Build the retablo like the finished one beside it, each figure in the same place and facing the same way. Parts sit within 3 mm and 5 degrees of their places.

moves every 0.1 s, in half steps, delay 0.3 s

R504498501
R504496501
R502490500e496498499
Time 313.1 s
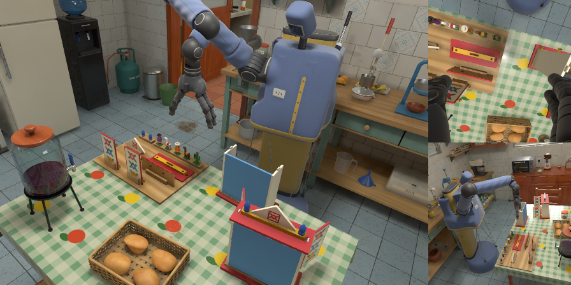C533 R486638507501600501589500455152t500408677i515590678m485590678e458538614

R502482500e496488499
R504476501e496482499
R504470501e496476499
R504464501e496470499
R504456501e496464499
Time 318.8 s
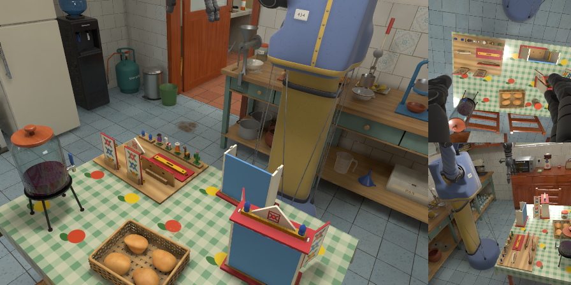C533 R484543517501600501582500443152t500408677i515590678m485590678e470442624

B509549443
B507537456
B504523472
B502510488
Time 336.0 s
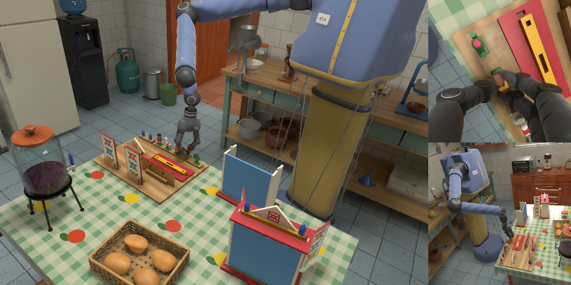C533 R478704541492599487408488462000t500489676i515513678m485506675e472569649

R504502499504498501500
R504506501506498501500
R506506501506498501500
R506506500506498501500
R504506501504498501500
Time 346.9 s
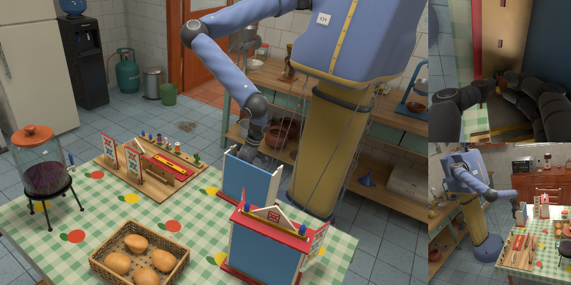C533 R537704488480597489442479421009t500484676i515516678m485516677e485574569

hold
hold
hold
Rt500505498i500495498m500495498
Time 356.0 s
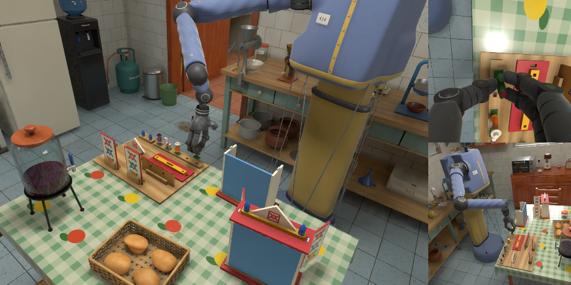C533 R492690530493599489441487420006t500486676i515513678m485516677e470565637

R617466478500488502500
R624482476500486502500e500512434
R625494472500486502500e501516422
R622500465498486501500e508524411
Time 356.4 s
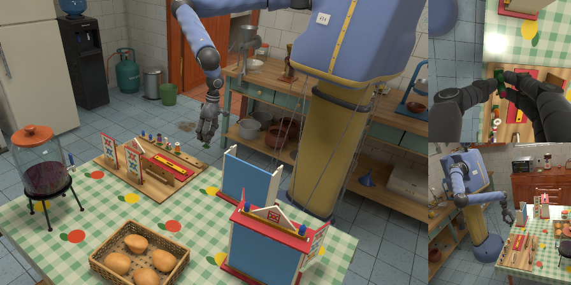C533 R508676528493599488446486417006t500486676i515513678m485516677e469560630

R622510457498486500500e510506389
R616516449498486500500e515498376
R607522438498486501500e523512378
R602532433500488500500e534538385
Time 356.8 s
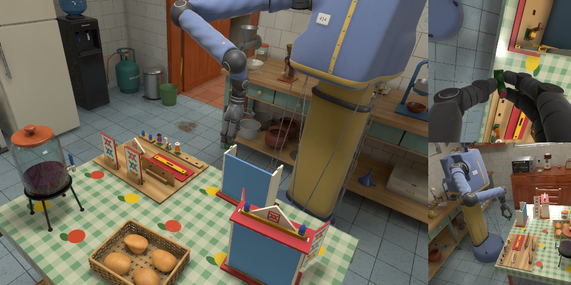C533 R534677521493599486455484412006t500486676i515513678m485516677e470563610

R588538423498492500500e541548395
R571544415498498501500e544548402
R530550407498512501500e540544424
R489552404498524501500e534538447
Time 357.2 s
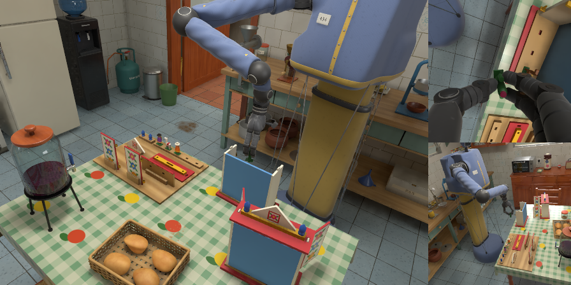C533 R553682509493599485462483409006t500486676i515513678m485516677e475566589

R464546416498530501500e522530471
R457538433498528500500e517524482
R464524456498522500500
R476512471498514501500
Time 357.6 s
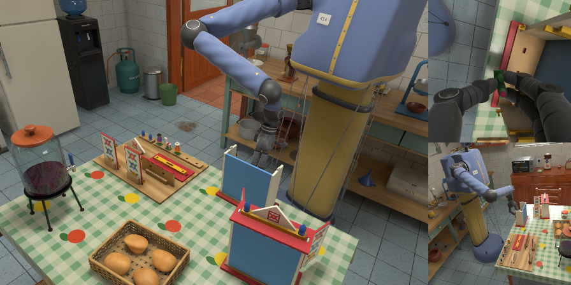C533 R557693489491598485453482414006t500486676i515513678m485516677e485575570

R491504487
hold
hold
hold
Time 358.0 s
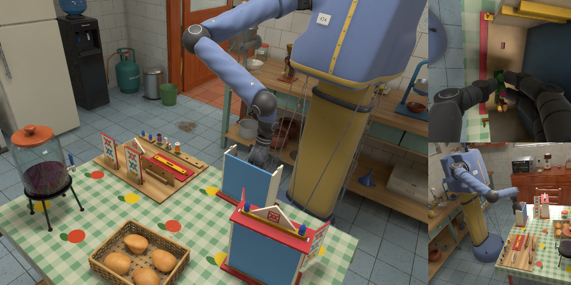C533 R551698481489598486441482421006t500486676i515513678m485516677e488579566

hold
R502498499
R502500499
hold
R502498500
hold
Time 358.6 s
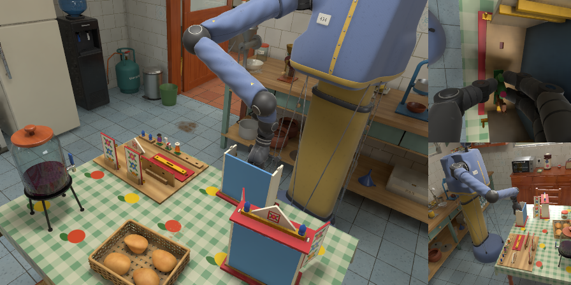C533 R551699480489598485442481421006t500486676i515513678m485516677e488579566

hold
R502500499500502500500
R501502496500508500500
R501504496500510500500
R501506496500512500500
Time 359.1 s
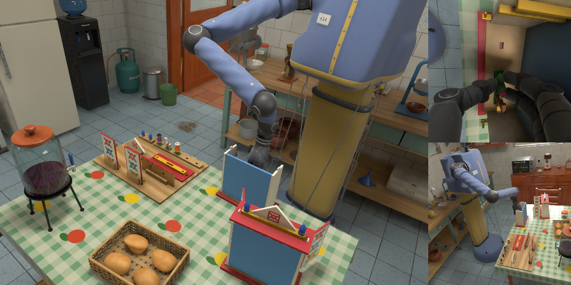C533 R551699481488598485441481421006t500486676i515513678m485516677e488579566

R501506496500510500500
R501506496
R500506498500502502500
R502508500
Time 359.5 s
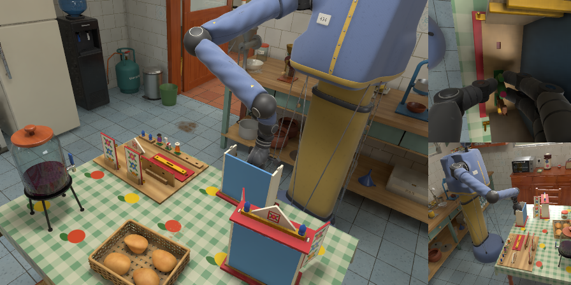C533 R550701480488598487435482426006t500486676i515513678m485516677e489581565

R502506500
R502506499
R502506499
hold
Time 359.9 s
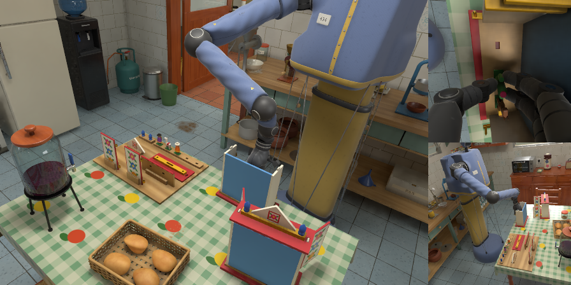C533 R550702479487598487435481427006t500486676i515513678m485516677e490582565

hold
hold
Rt500508497i500495498m500493498
Rt500503499i500498499m500498499
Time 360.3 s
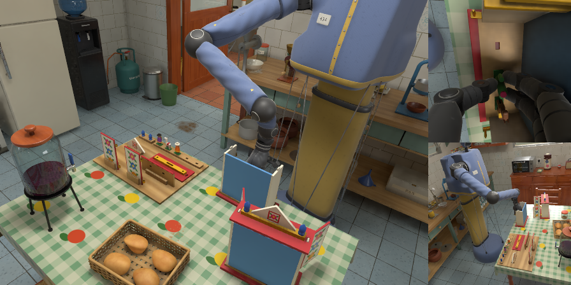C533 R550703479487598487435481427006t500486676i515513678m485516677e490583565

Rt500499500i500501500m500501500
R502498500t500498500i500502500m500502500
Rt500498500i500502500m500502500
hold
R502498500498500500500t500496500i500503500m500503500
R504498501495500503500t500495500i500504500
R504496501492500506500t500495500i500505500
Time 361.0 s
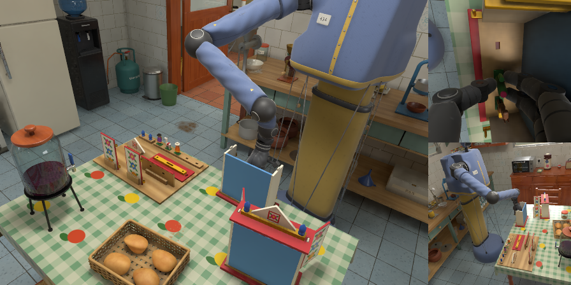C533 R550703479487598487435481427010t500484676i515515678m485518678e490583565

R504486501492500506500t500495500i500506500m500503500e495492505
R504472501495500505500t500496500e491482504
R506454501495500505500e489476503
R510444509495498505500e486472505
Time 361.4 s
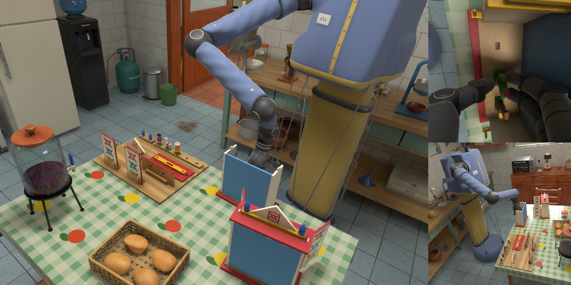C533 R550703479485597483435478427018t500479676i515519678m485521678e490583567

R528450534495490503500e484476514
R548464562498482501500e480486528
R547474590500478500500e475494551
R534478608501480496500t500497500i500503500m500504500e468496578
